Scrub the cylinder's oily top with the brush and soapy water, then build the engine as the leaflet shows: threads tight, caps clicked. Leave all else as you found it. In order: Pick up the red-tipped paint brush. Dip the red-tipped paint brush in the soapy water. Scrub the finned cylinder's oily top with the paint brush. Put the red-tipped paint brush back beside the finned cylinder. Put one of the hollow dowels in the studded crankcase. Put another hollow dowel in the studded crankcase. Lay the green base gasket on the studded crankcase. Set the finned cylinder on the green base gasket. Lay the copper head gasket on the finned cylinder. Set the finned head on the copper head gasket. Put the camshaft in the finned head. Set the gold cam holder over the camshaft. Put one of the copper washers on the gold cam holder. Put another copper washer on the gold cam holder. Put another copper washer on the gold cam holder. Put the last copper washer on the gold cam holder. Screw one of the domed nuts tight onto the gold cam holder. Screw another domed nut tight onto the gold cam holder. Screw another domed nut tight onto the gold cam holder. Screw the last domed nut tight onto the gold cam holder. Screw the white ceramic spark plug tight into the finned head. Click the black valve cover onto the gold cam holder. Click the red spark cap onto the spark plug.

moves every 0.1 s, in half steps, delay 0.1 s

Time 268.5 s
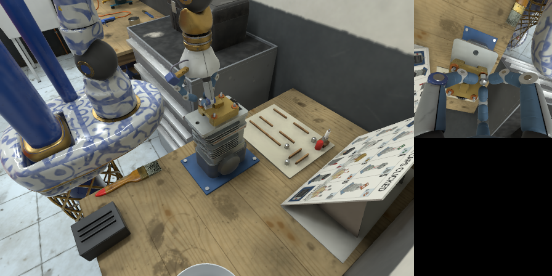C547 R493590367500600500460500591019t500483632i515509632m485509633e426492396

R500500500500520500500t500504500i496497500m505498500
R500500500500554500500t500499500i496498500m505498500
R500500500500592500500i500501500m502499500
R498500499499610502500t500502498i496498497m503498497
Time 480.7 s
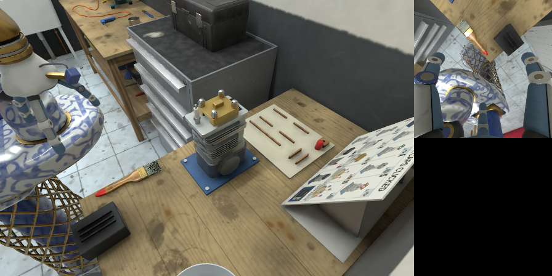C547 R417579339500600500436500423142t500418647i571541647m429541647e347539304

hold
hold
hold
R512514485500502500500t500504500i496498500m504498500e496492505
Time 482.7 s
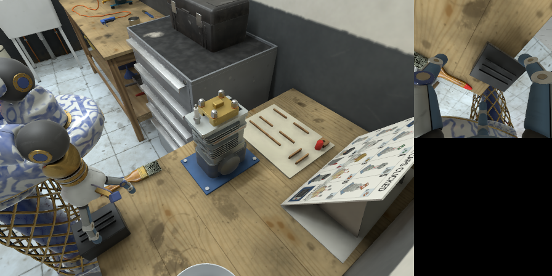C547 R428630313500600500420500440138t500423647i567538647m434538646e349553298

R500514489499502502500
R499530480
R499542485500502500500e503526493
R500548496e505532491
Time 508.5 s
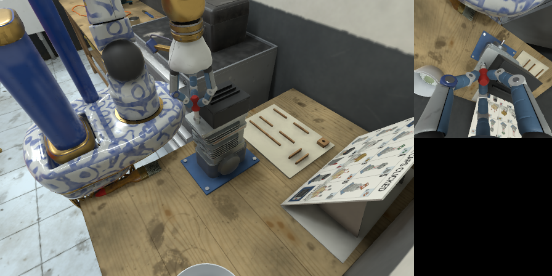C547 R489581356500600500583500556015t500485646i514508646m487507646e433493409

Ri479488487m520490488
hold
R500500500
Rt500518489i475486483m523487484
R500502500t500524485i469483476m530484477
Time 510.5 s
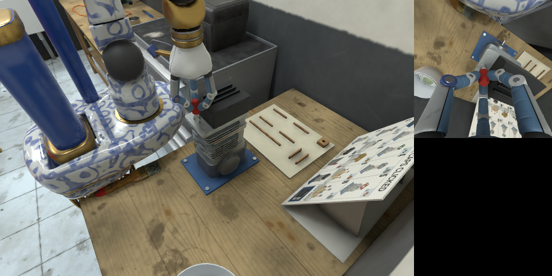C547 R489583356500600500583500556014t500486645i514509645m488508646e434492408

Rt500500499i499500500m501500500
Rt500499500i501500500m499500500
Rt500499500i501500500m499501500
Rt500499499i501501499m499501499
Rt500498499m499501499
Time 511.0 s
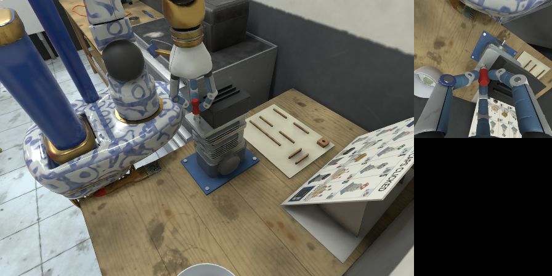C547 R489583356500600500583500556019t500484646i516510646m485510647e434492408

Ri501501500
Rt500499500i501500500
hold
Rt500499501i500499500m498500500
Rt500498501i500500501
Rt500498501i501500501
Rt500498501
R500492500t500493501i506503501m494503501
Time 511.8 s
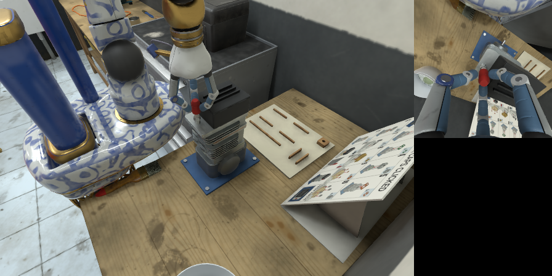C547 R489583356500600500583500556024t500480646i517510646m483510646e434492408

R500480500t500487500i511506500m489506500
R500472500t500484500i514508500m486508500
R499468502t500482500i516509500m484509500
R493462506t500487500i512507500m487507500
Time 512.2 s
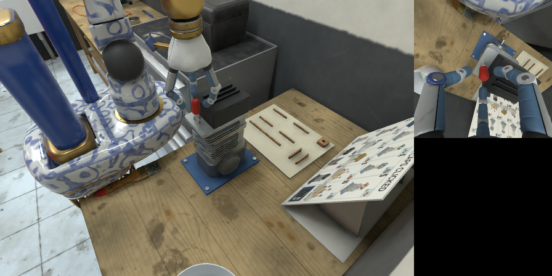C547 R489578356500600500583500556051t500466646i529517647m471516646e433493409

R482454514e485508535
R471446521i504502500
R464440527
R467442526
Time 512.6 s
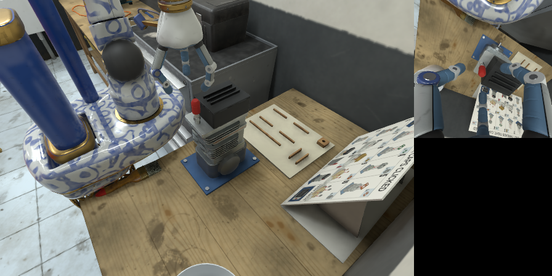C547 R484567360501600500583500556073t500455646i538522647m461522646e429494416

R475456520
R485474511
R494490504
hold
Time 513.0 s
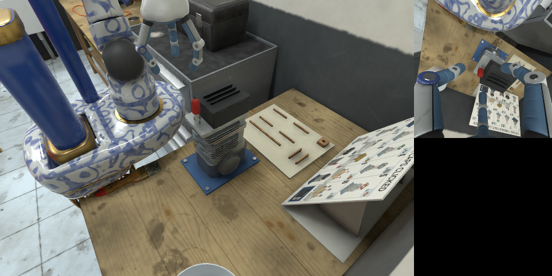C547 R479559363501600500583500556074t500455646i539522647m461522646e424497423

R500500500
hold
hold
hold
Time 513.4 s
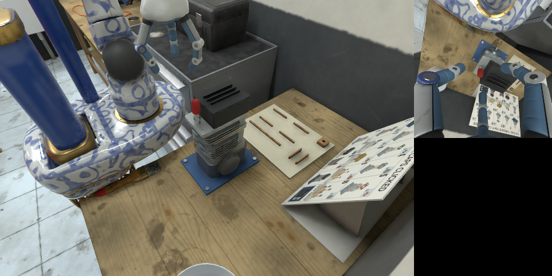C547 R479559364500600500583500556074t500455646i539522647m461522646e424497423

hold
hold
hold
hold
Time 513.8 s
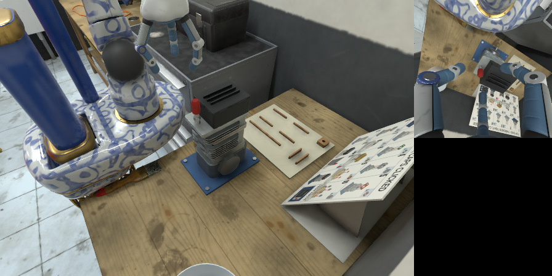C547 R479559364500600500583500556074t500455646i539522647m461522646e424497423

done
